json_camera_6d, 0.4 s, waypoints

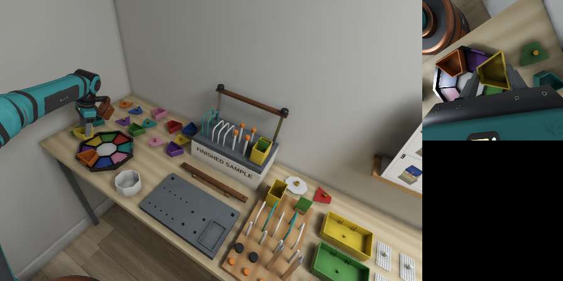R -556 -47 988, -30 82 49, -65 -55 53, 58. Base. Camera 764, 7 -73 -68
{"arm": {"position": [-0.556, -0.047, 0.988], "rotation": [-0.700, 0.156, -0.697, -0.648, -0.549, 0.528], "gripper": 0.058}, "base": [0.000, 0.000, 0.000]}

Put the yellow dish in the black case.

{"arm": {"position": [-0.532, -0.047, 0.991], "rotation": [-0.497, 0.286, -0.819, -0.835, -0.416, 0.361], "gripper": 0.048}, "base": [0.000, 0.000, 0.000]}
